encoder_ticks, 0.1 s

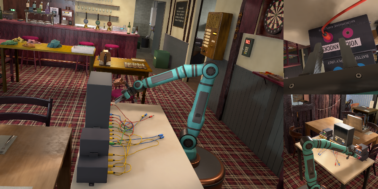R joints 26 -10 127 31 16 -37, 629 -246 75, 73 -21 -65, 27 96 0, 31. Camera 1056 1527 767, -32 -89 -32, -95 30 12
2348,1935,3496,2402,2227,1625,31

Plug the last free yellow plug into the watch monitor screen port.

2311,1918,3498,2072,2236,2016,31
